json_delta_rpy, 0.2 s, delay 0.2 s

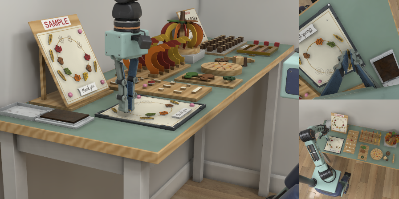R 469 185 42, 0 0 -100, 26 97 0, 9. Base. Camera -104 1221 401, 42 -86 -28, -90 -45 2

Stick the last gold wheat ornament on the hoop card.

{"arm": {"position": {"x": -0.1, "y": 0.4, "z": -5.5}, "rotation": {"roll": -0.2, "pitch": 0.0, "yaw": 0.3}, "grip": 0.05}}
